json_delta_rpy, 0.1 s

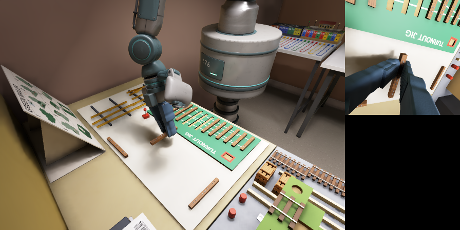R 517 209 739, -3 39 -92, -14 91 39, 8. Base. Camera 744 575 1126, -43 -67 -60, -83 56 -2

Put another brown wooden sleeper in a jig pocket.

{"arm": {"position": {"x": -21.6, "y": -1.0, "z": -0.1}, "rotation": {"roll": -0.2, "pitch": 0.2, "yaw": 0.0}, "grip": 0.07}}
